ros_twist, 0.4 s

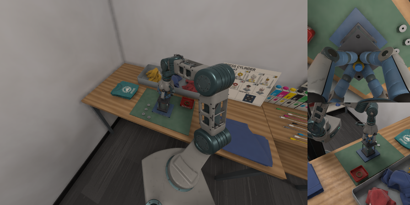R 534 -29 170, 0 0 -100, 55 83 0, 15, tips 0 -16 156, 16 0 156, 0 18 157, -18 0 158. Base. Camera 16 149 734, 64 -12 -76, -18 -98 0

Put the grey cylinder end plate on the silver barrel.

twist: {linear: {x: -0.001, y: 0.001, z: -0.037}, angular: {x: 0.00, y: 0.00, z: 0.00}}
gripper: {position: 0.000}
thumb: {thumb_x: 0.000, thumb_y: 0.000, thumb_z: 0.000}
index: {index_x: 0.003, index_y: 0.000, index_z: 0.003}
middle: {middle_x: 0.000, middle_y: 0.000, middle_z: 0.000}
ring: {ring_x: 0.000, ring_y: 0.000, ring_z: 0.000}
cmd_vel: {linear: {x: 0.000, y: 0.000}, angular: {z: 0.000}}
